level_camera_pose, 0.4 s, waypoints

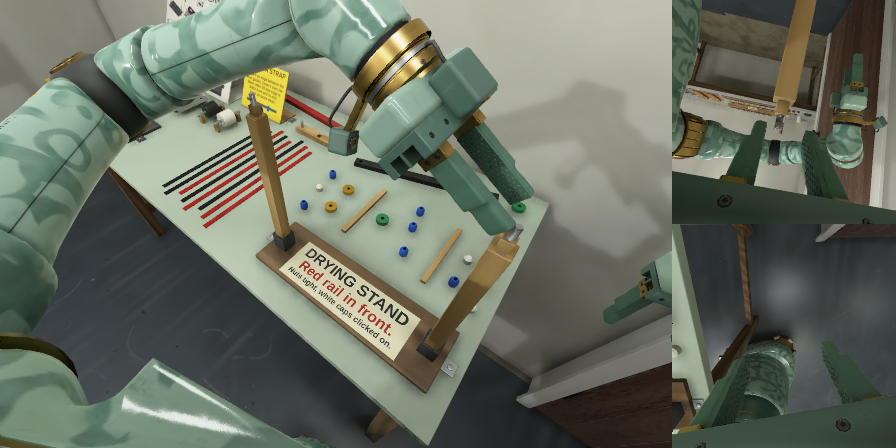R 423 400 150, -2 100 -1, 89 1 -45, 70. L 138 176 169, 65 52 -54, 64 -1 76, 34. Base. Head 24 50. Camera 1328, 0 77 64, 100 0 0
R606600288498600499589501455070 L534544292565552446564499576034 B500500500 E500500

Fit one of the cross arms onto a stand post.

R596605308498600499585501447046 L533536294565552445565499576034
